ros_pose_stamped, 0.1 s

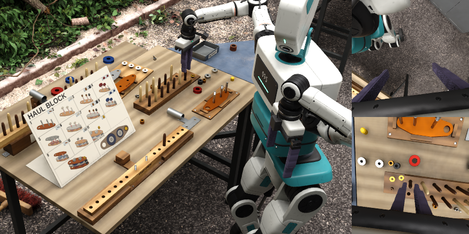R 276 -573 96, 0 0 -100, 75 66 0, 22. L 204 312 322, 0 0 -100, 0 100 0, 128. Base. Camera 783 1318 1319, -19 -77 -61, -98 21 5
right_pose: {position: {x: 0.2761, y: -0.5732, z: 0.0955}, orientation: {x: -0.415, y: -0.910, z: 0.002, w: 0.002}}
right_gripper: {position: 0.0216}
left_pose: {position: {x: 0.2037, y: 0.3122, z: 0.3219}, orientation: {x: 0.000, y: -1.000, z: 0.000, w: 0.000}}
left_gripper: {position: 0.1280}
base: {forward: 0.0000, left: 0.0000, turn_left: 0.000}

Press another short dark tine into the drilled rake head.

right_pose: {position: {x: 0.2761, y: -0.5732, z: 0.0725}, orientation: {x: -0.415, y: -0.910, z: 0.001, w: 0.000}}
left_pose: {position: {x: 0.2038, y: 0.3122, z: 0.3219}, orientation: {x: 0.000, y: -1.000, z: 0.000, w: 0.000}}
base: {forward: -0.0003, left: 0.0000, turn_left: 0.000}
